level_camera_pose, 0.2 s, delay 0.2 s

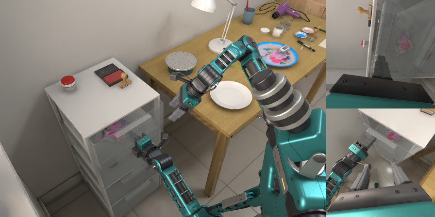R 39 726 689, -53 85 3, 6 0 100, 62. L -136 854 670, -64 18 75, 12 98 -14, 0. Camera 1702, 0 72 69, 100 0 0
R510682422447585503506500600062 L466713418436518575512598486000

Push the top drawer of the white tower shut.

L460714424436518574512598487000
